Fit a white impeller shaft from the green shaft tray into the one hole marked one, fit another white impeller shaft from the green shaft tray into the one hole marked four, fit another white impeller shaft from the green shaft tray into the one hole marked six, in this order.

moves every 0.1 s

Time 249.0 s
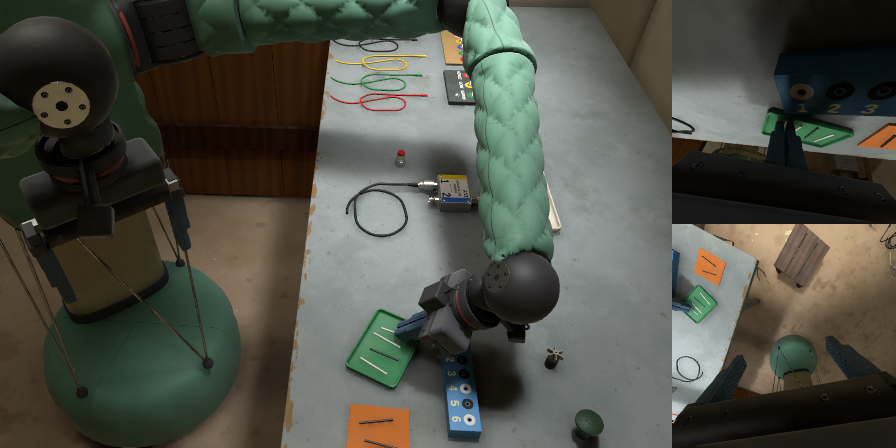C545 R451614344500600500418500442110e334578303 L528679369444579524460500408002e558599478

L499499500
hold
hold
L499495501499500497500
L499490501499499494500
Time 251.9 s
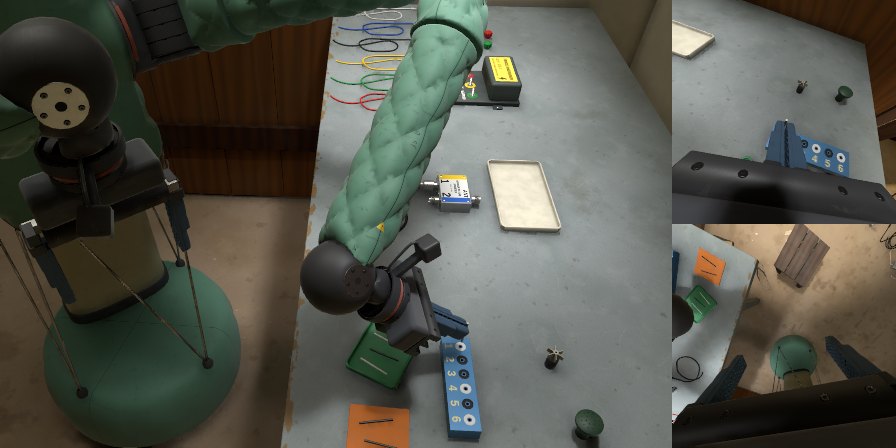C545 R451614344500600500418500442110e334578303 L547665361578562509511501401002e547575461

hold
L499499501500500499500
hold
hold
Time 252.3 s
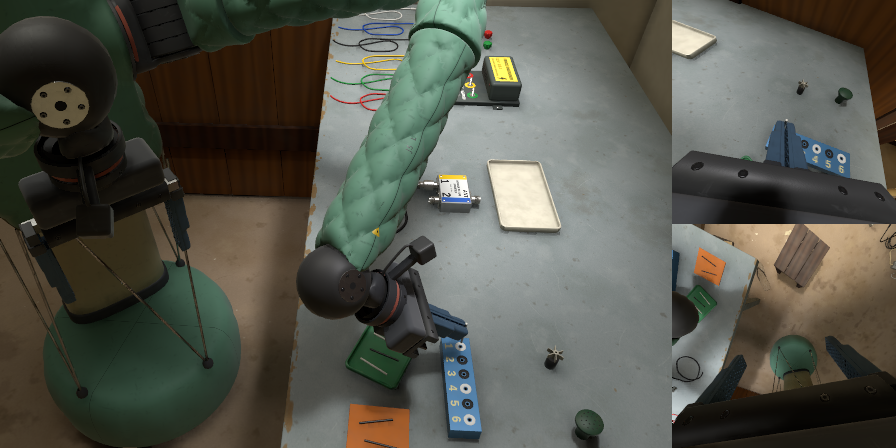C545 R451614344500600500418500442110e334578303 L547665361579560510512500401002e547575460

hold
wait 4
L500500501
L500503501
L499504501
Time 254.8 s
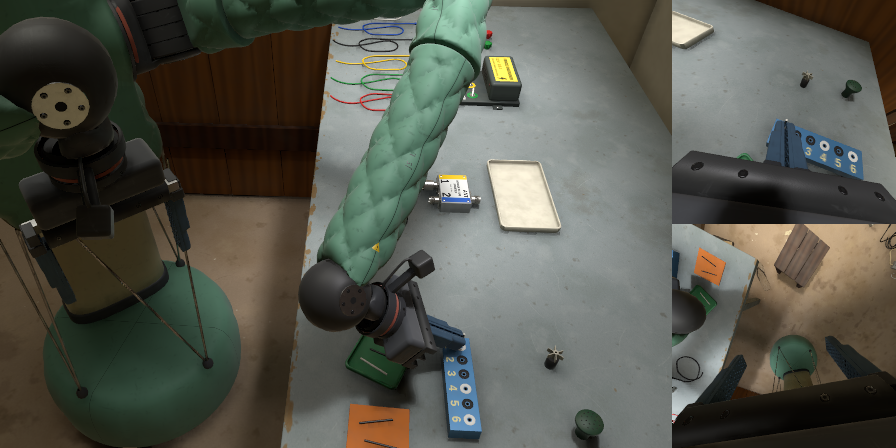C545 R451614344500600500418500442110e334578303 L547672361579560510512500401002e547578459

hold
hold
L499499501500500500509
hold
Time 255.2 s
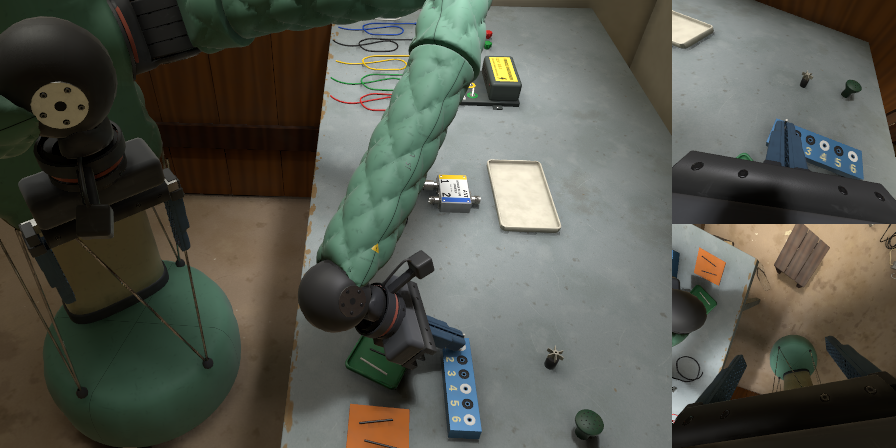C545 R451614344500600500418500442110e334578303 L547672361580560510512500401002e547578458

hold
hold
hold
hold
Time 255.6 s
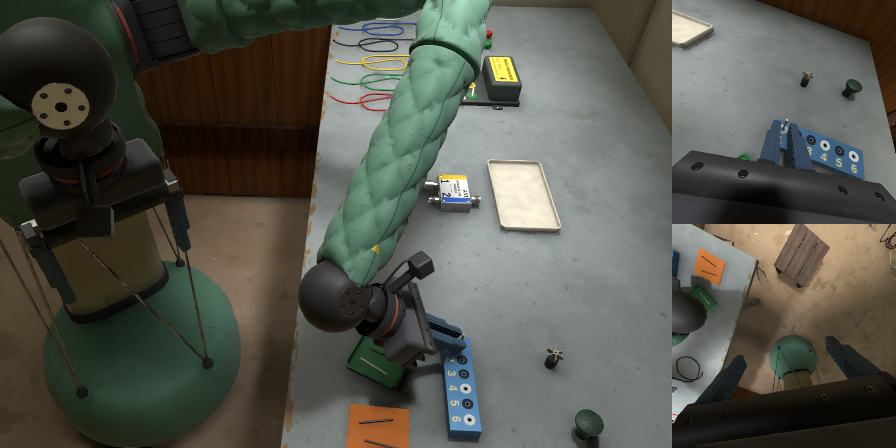C545 R451614344500600500418500442110e334578303 L547672361579560510512500401011e547578458

hold
hold
L498497500501501502500
L497496500501502505500
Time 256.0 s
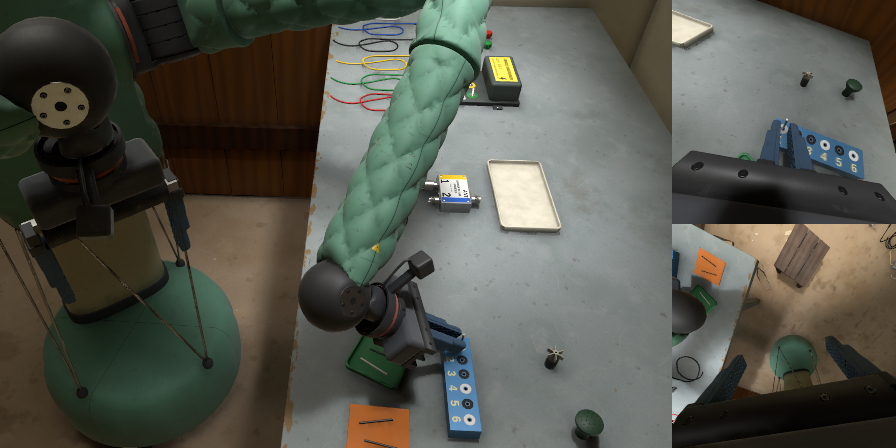C545 R451614344500600500418500442110e334578303 L547672361579561510512501401011e548578459

L496494500502503510500e503501507
L494493501504505515500e504501511
L493492501504506517500e505503513
L492493501504506517500
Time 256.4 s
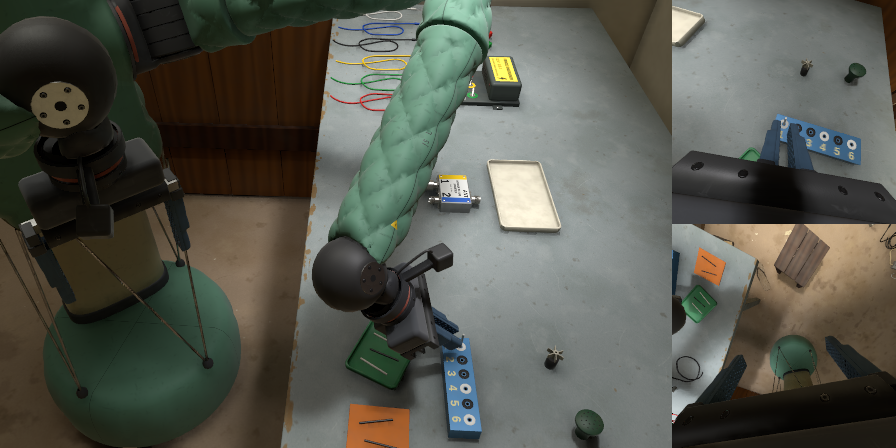C545 R451614344500600500418500442110e334578303 L545670361566575508504507400011e549577466

L492493500504506518500
L493494499504505518500
L493493500505505517500
L492493500505506517500
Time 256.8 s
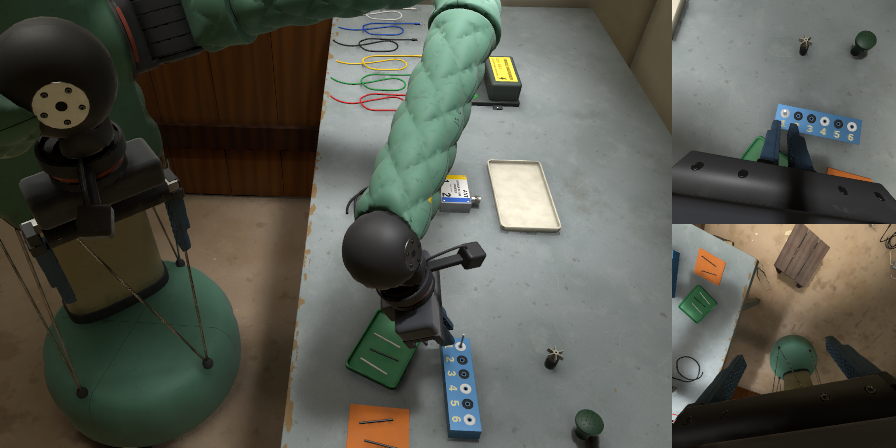C545 R451614344500600500418500442110e334578303 L542667361544589509493513401011e552580472

L492493499504506517500
L491494499504506517500e502509498
L492494499504506517500e502510496
L492495499504505517500e502511494
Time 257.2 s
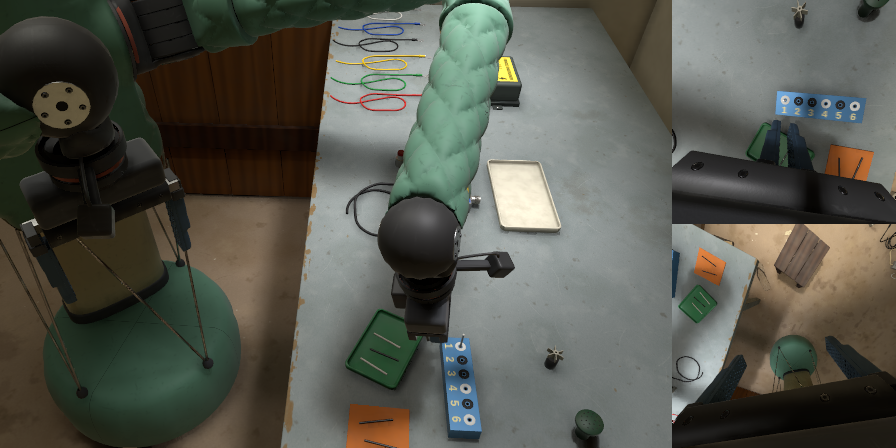C545 R451614344500600500418500442110e334578303 L539665360520597512479516403011e553583475

L492496499504505517500e502513492
L492497499504506517500
L492498499505506517500
L492500499505506517500
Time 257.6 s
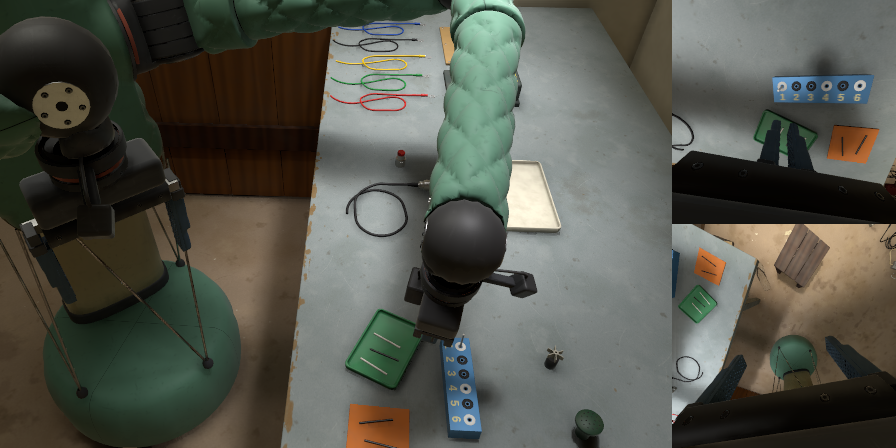C545 R451614344500600500418500442110e334578303 L536665360496598518467515407011e555588474

L493500498504506517500
L494502499504505517500
L495503499505505518500
L496504499505506517500
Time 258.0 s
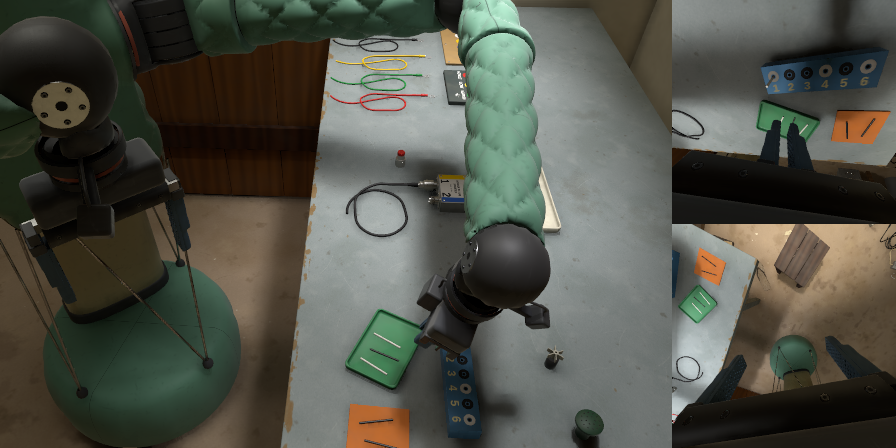C545 R451614344500600500418500442110e334578303 L533666359471592526456511411011e555595471

L497504499504506517500
L498504500504505517500e498520481
L499502501504505516500e497518480
L499501501504505514500
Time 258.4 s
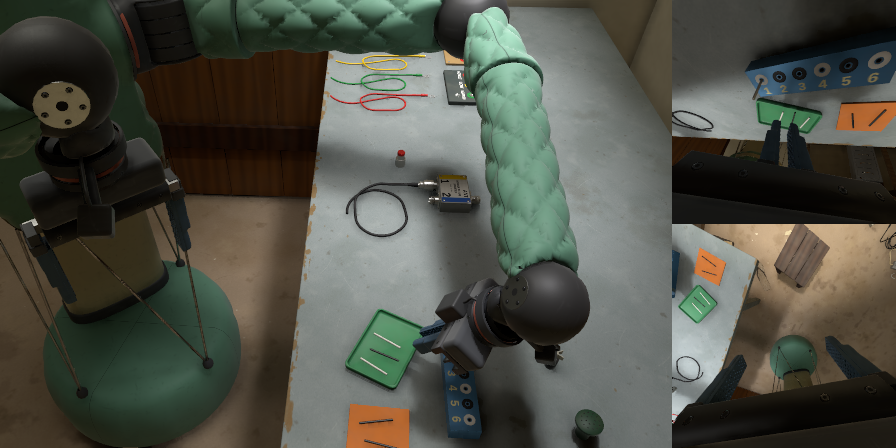C545 R451614344500600500418500442110e334578303 L533668359452581534446503416011e555602466

L499501500502503509500
L499499500501502504500
L499498501
hold
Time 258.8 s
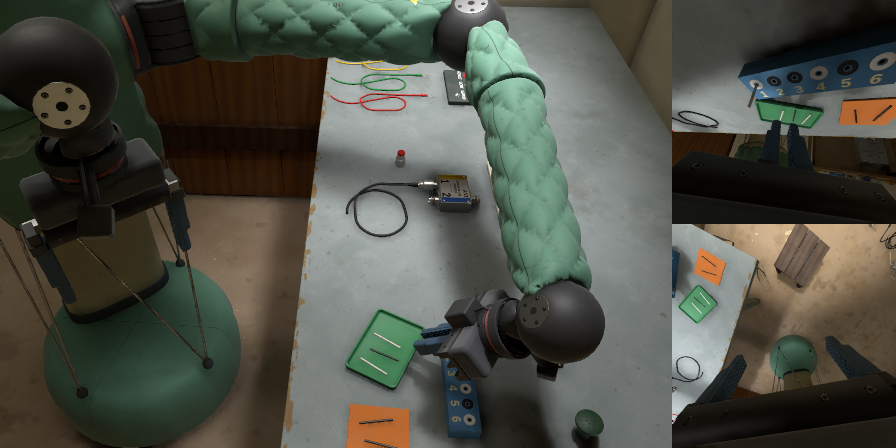C545 R451614344500600500418500442110e334578303 L533669359446575538443500418011e555605463

hold
hold
L494500504
L489503508
L484506512
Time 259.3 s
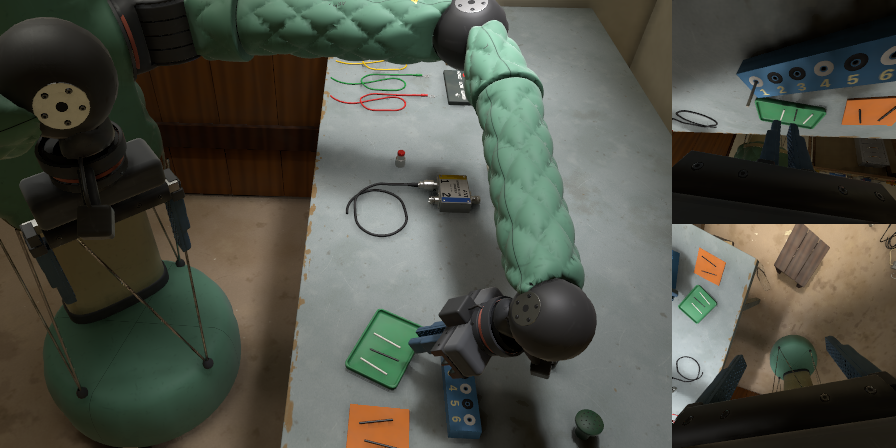C545 R451614344500600500418500442110e334578303 L532669360446575538443500418011e556606465

L481509514500499500500e502507505
L483512513e501505501
L487513509e500507497
L492512506
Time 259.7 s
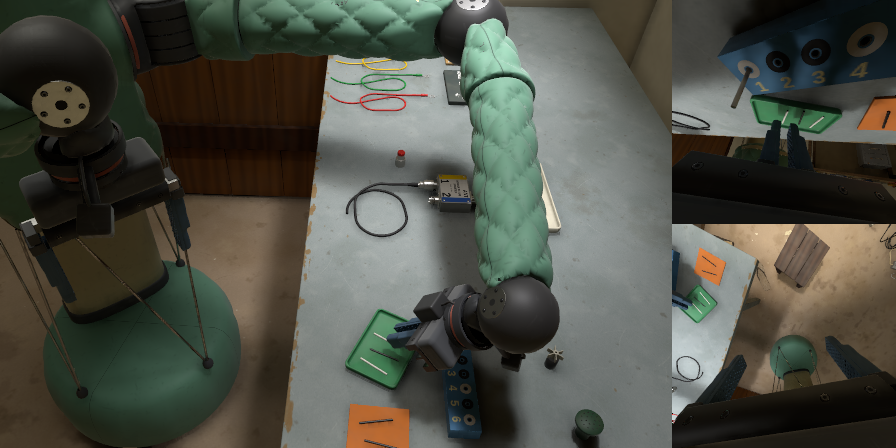C545 R451614344500600500418500442110e334578303 L524675365446575538443500418011e557607469

L496509503
L498504501
L498501501
hold
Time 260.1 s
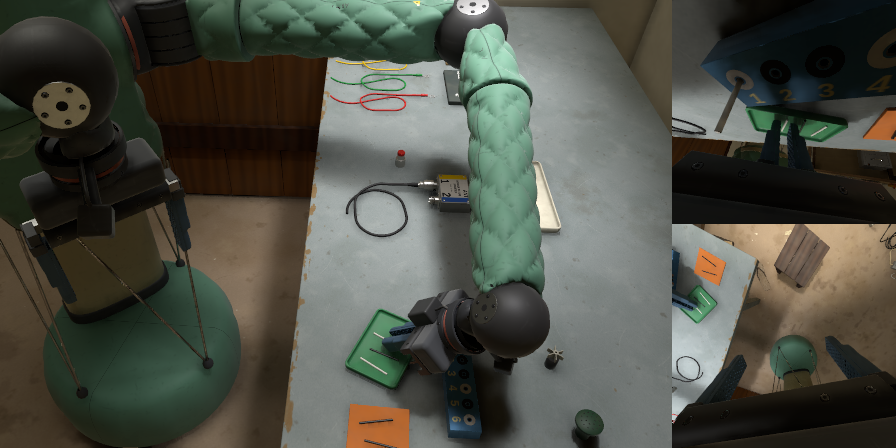C545 R451614344500600500418500442110e334578303 L524678366446575537444500417011e557608470

hold
L499499500
hold
L499499500500500500497
hold
L499499500500500500497
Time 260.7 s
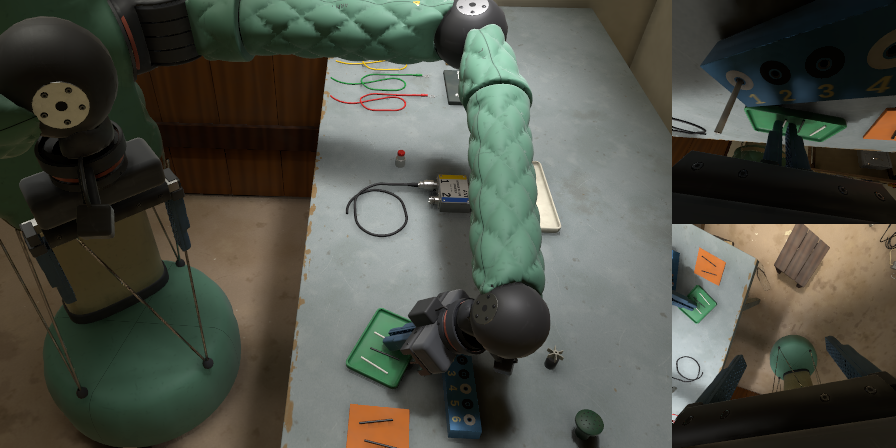C545 R451614344500600500418500442110e334578303 L524678366445575538444500417002e557609470

hold
L498499501499500499500
L498499501497500496500
L498500501496500494500
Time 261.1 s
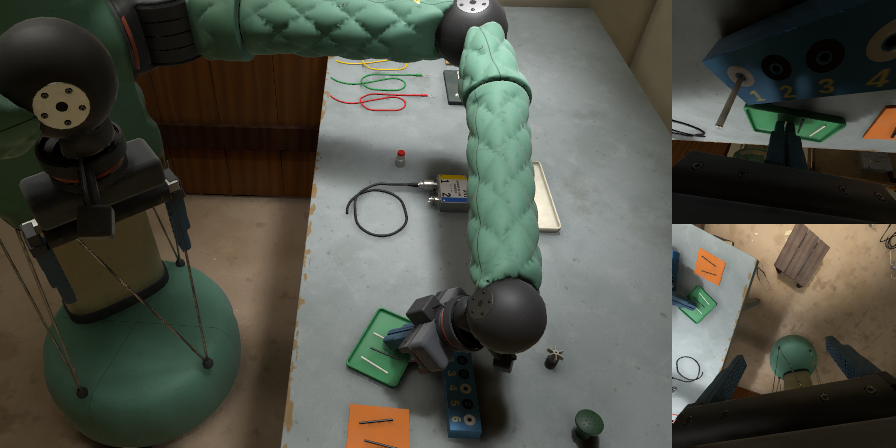C545 R451614344500600500418500442110e334578303 L524678366448578535444500417002e557608471

L498499501497500495500
L499499500
hold
hold
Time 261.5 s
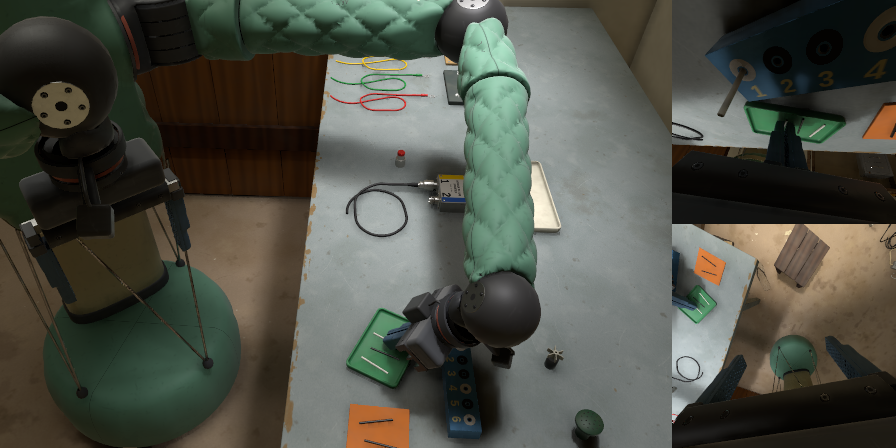C545 R451614344500600500418500442110e334578303 L524679366450580534444500417002e557607472

L499495501499499498500
L499489501498499494500
L499479500496498489500
L500471499495496485500e498477504
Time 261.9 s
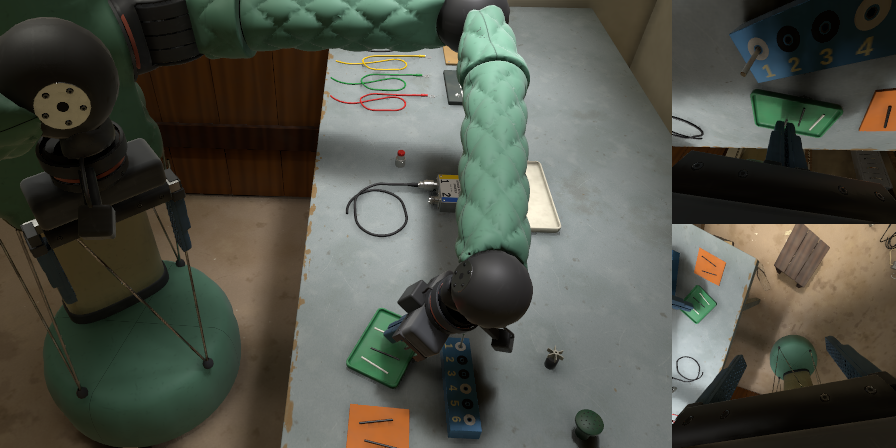C545 R451614344500600500418500442110e334578303 L524673366459587529446503416002e558603474

L502467498494495483500e497474504
L503468496493496483500e496476502
L505470494493496483500e495477499
L507471492494495483500
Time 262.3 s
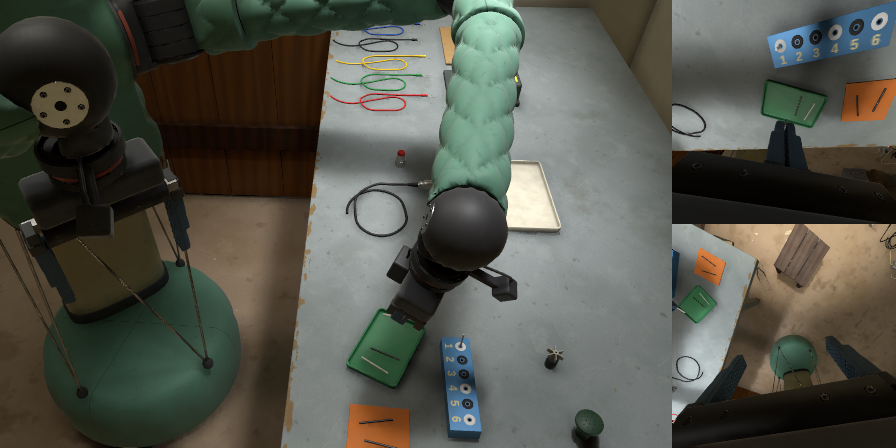C545 R451614344500600500418500442110e334578303 L526660364482597518454508412002e556591478

L509473490494495483500
L510476489494496483500
L512479486493496482500
L513484485493496482500
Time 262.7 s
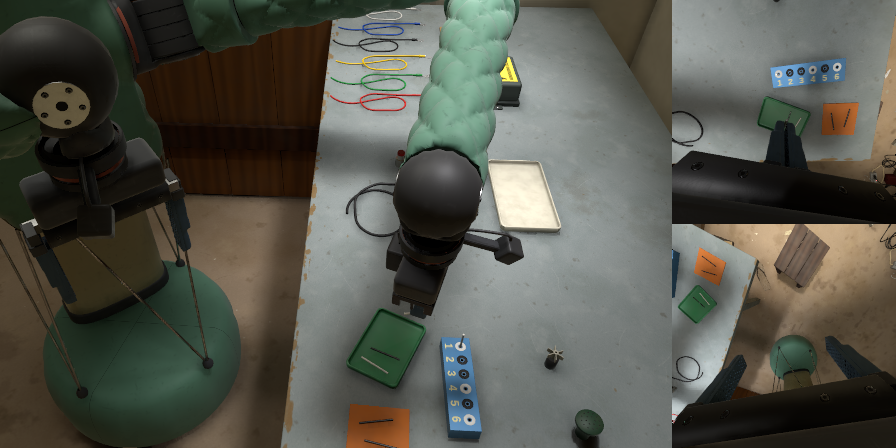C545 R451614344500600500418500442110e334578303 L531651359503600509461510408002e554582478

L515489485494496482500e493487485
L516493484494495483500e492487482
L515498484494495483500
L515503485493496482500
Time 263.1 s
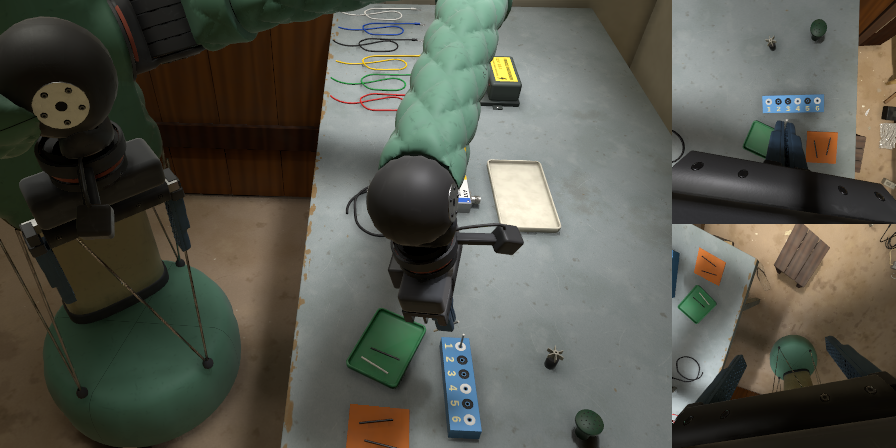C545 R451614344500600500418500442110e334578303 L539649351532595501472510405002e551576474

L514508486493496482500
L512512489493496483500
L510516491494496483500
L508518492494495482500e494504475
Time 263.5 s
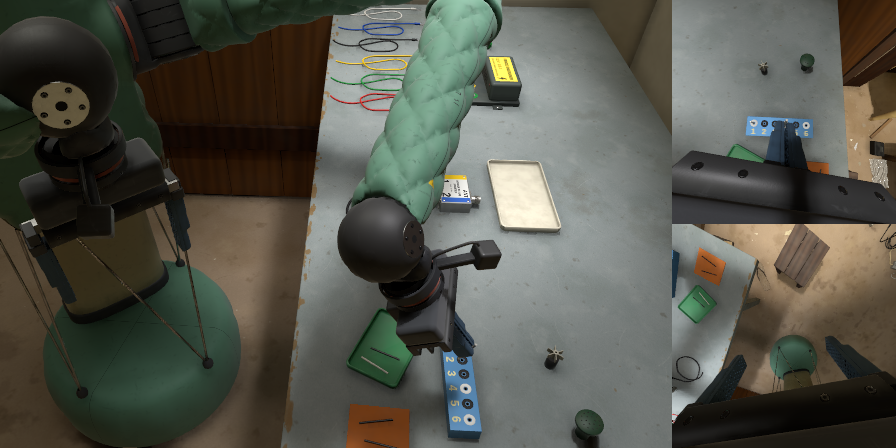C545 R451614344500600500418500442110e334578303 L545656346556583495481507402002e549575467

L506520495493495482500e494505475
L503520497493496483500e494507474
L501516499494496484500
L499512500495497486500
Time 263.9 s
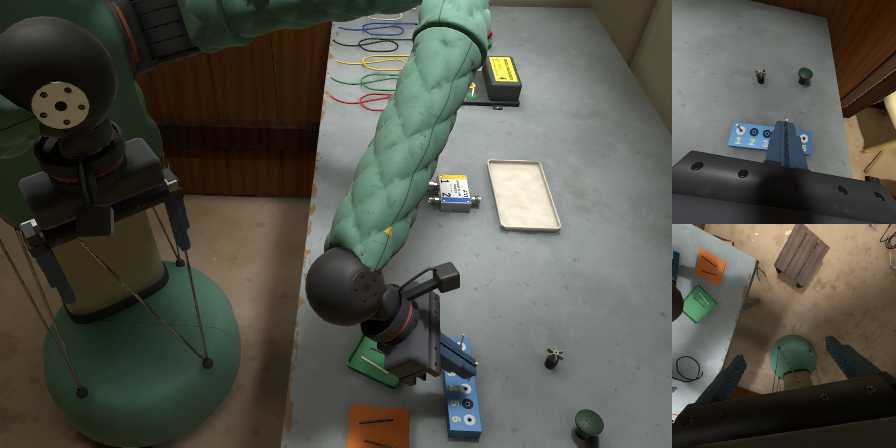C545 R451614344500600500418500442110e334578303 L547664345575566492488502401002e547576459

L498508501497498490500
L498503501498499495500
hold
hold
